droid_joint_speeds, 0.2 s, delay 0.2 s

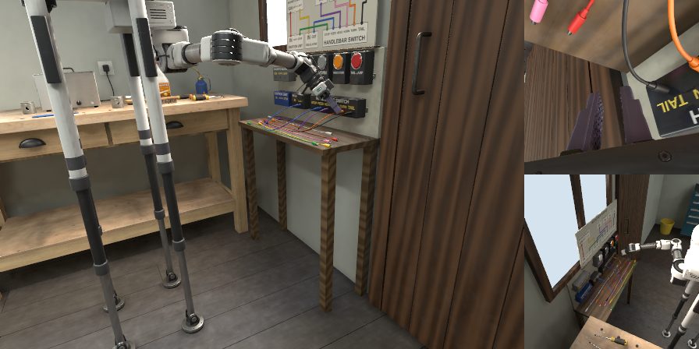R joints 85 93 -98 107 52 -68 77, 753 -352 879, 46 -43 -78, 69 72 1, 20. Torso joints 616. Base. Camera -113 -1271 1061, 46 82 -33, 86 -50 -5

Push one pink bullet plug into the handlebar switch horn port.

[-0.19, -0.11, -0.05, -0.09, -0.13, -0.53, 0.63, 0.82, 0.019, 0.000, 0.000, 0.00]
